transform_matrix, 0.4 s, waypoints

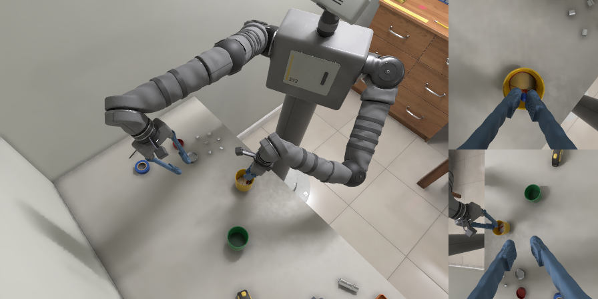R 641 -252 388, -11 44 -89, 92 -30 -26, 24. L 444 -85 102, 1 -26 -97, -100 -5 0, 8. Camera 984 25 1163, -49 -20 -85, -40 92 2
right matrix: 0.379 0.918 -0.114 0.641 0.849 -0.296 0.438 -0.252 0.369 -0.263 -0.892 0.388; gripper: 0.024
left matrix: 0.052 -0.999 0.013 0.444 -0.964 -0.053 -0.259 -0.085 0.259 0.001 -0.966 0.102; gripper: 0.008

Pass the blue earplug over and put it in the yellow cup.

right matrix: 0.376 0.919 -0.117 0.641 0.851 -0.293 0.436 -0.252 0.367 -0.263 -0.892 0.388; gripper: 0.025
left matrix: 0.051 -0.999 0.018 0.445 -0.963 -0.054 -0.265 -0.100 0.266 -0.004 -0.964 0.060; gripper: 0.000
